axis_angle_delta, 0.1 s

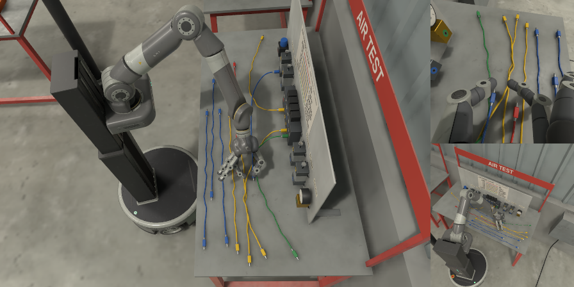R 503 -372 93, -4 -66 -75, -100 8 -1, 21, tips 0 -24 176, 30 122 159, 0 21 178, -30 125 157. Base. Camera 343 -923 1368, 3 50 -87, 97 -21 -8

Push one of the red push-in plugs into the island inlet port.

position: -1.3 5.2 -0.4; rotation: 0.11 0.15 -0.98 4.1; thumb: 0.0 0.0 0.0; index: 0.0 0.4 -0.3; middle: 0.0 0.0 0.0; ring: 0.0 0.0 0.0
base: 0.0 0.0 0.0
